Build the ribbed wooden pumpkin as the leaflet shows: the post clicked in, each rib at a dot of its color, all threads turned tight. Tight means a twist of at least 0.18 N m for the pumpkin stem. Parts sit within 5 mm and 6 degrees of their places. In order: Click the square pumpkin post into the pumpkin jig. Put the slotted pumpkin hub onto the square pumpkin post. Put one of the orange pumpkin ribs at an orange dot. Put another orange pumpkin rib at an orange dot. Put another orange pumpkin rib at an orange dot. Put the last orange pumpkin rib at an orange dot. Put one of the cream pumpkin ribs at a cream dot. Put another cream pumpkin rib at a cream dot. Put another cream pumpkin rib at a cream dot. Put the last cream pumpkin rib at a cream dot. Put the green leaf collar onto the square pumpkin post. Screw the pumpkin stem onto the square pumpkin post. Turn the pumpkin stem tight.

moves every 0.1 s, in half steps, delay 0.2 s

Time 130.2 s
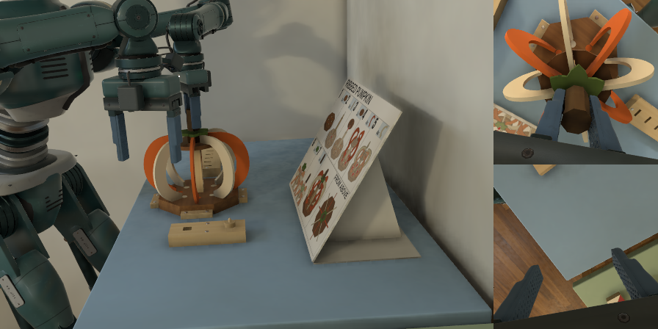C517 R459559457500600500595500468082e388513435 L468568555500600499479501598027e480508630

L496504500502610499500e501502493
L496504500500610500500
L496504502500610500500
L496504502500610500500
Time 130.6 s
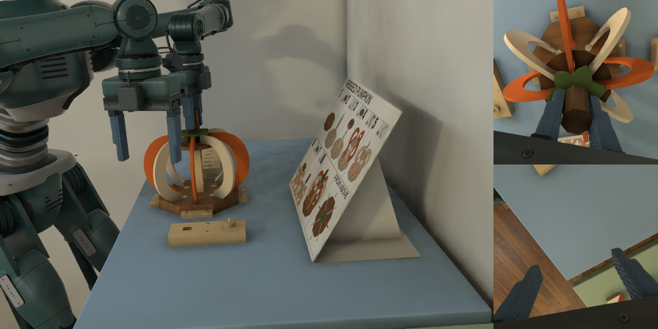C517 R459560457500600500595500468082e388513435 L468568555500600499546500589027e480509629

L496504502500594500500
L499504503500570500500e499500498
L499504503500542500500
hold
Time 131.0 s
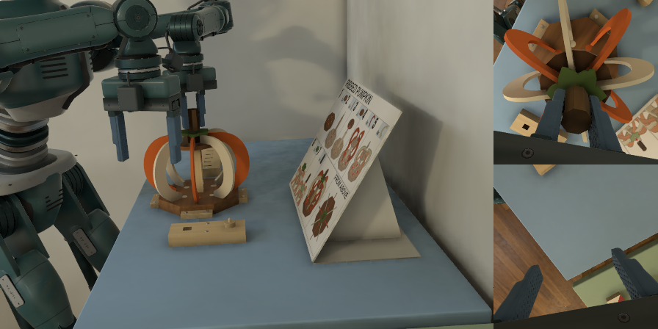C517 R459560457500600500595500468082e388513435 L467568555500600499596500528027e480510629

hold
L500500500
hold
hold
hold
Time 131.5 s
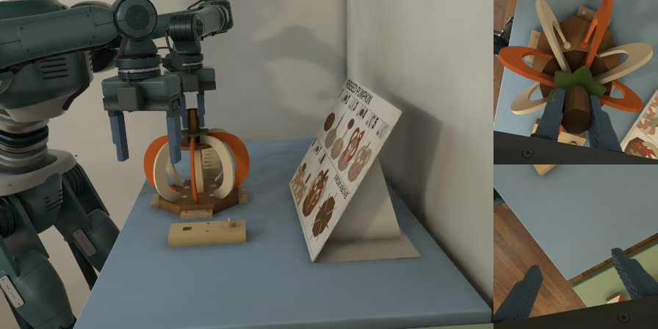C517 R459560457500600500595500468082e388513435 L467568555500600499599500516027e480510629

L501500502500500500510
hold
hold
hold
hold
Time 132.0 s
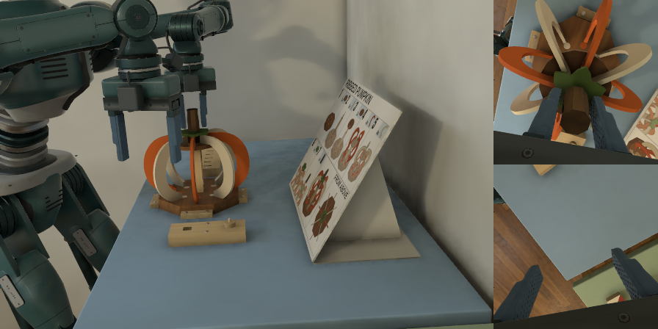C517 R459560457500600500595500468082e388513435 L467568555500600499599500516037e480510629

L500500500500490500500
L498500501500476500500
L498500501502448499500
L498500501502416499500
L500500500500398500500
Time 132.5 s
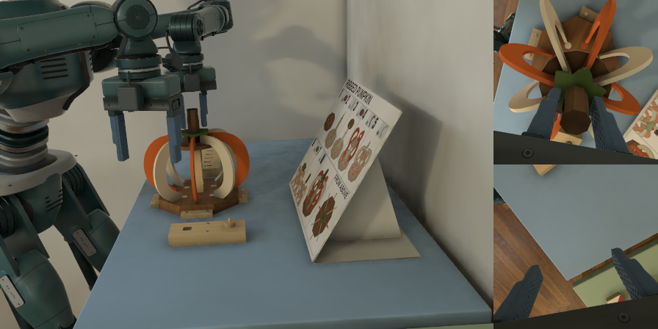C517 R459560457500600500595500468082e388513435 L467568555500600499596500528037e480510629

L500500500500392500500e499490503
L500500500500392500500
L500500500500392500500
L500500500499392498500
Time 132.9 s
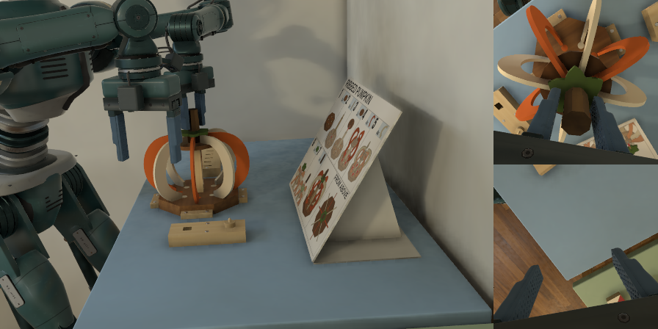C517 R459560457500600500595500468082e388513435 L467568555500600500552500585037e480508629

L500500500499390498500e498490501
L500500500500392500500
L500500500500392500500
L500500500500392500500
